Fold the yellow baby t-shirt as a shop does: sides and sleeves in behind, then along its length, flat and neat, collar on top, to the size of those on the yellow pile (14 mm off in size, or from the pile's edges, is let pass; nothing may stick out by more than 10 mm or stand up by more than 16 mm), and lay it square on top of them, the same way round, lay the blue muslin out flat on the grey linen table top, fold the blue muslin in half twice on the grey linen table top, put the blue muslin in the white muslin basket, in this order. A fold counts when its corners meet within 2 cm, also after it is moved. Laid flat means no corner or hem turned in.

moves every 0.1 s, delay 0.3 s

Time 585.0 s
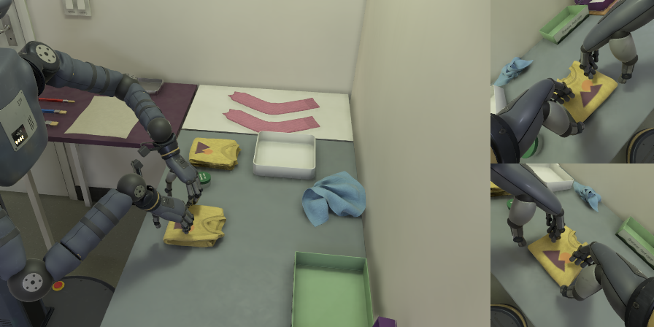C537 R447746497488598517597508525056t515511624i521582625m504582625r487583621l472585609e381718421 L450747523484598486411492545056t515489624i521418625m504418625r487417622l472415609e398698612

R499512500 L499511500
R500508500500500499500 L500509500
R500506500e500498498 L500506500
R500504500e501498498 L500504500
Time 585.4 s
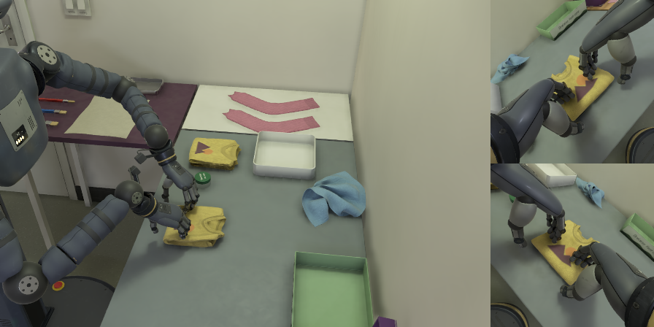C537 R445753498487598517597508525056t515511624i521582625m504582625r487583621l472585609e377720421 L448753523484598486411492545056t515489624i521418625m504418625r487417622l472415609e395700613

hold
hold
hold
hold
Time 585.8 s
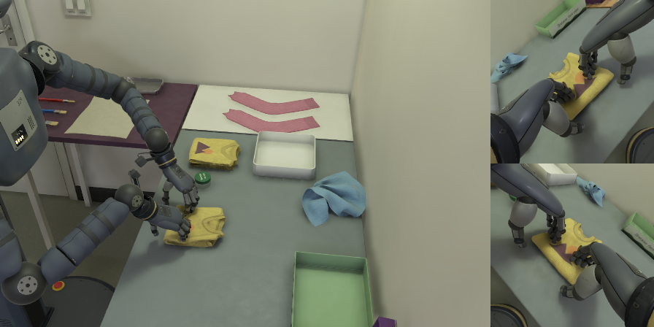C537 R445755498488598517597507525056t515511624i521582625m504582625r487583621l472585609e377720421 L448755523484598486411492545056t515489624i521418625m504418625r487417622l472415609e395701612

R500501500
L500501500m501500500
hold
R500501500
R499502500 L498501500
R497501500 L497501500r500499500
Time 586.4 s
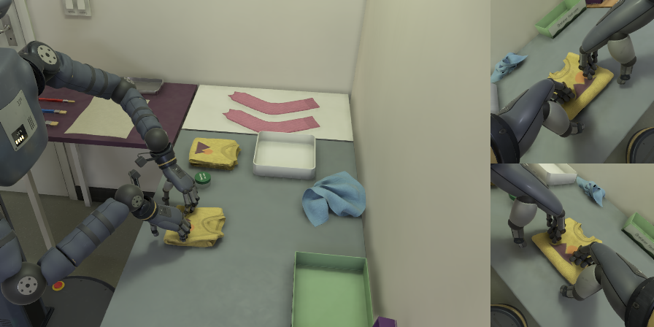C537 R445755498488598517597507525056t515511624i521582625m504582625r487583621l472585609e377720421 L448755523484598486411492545056t515489624i521418625m504418625r487417622l472415609e395701612

R494501501 L495501500
R492501501m501500500 L492501501
R490501501 L489500501m499500500
R488500501 L488500501
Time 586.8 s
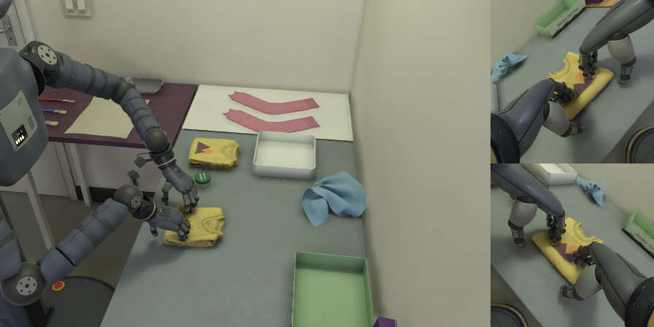C537 R444755498488598517597507525056t515511624i521582625m504582625r487583621l472585609e376720421 L447755523484598486411492545056t515489624i521418625m505418625r487417621l472415609e394702612

R486500501 L487500501
R485501502 L486500502
R485502502r501500500 L485500502r500501500
R485502502 L485500502
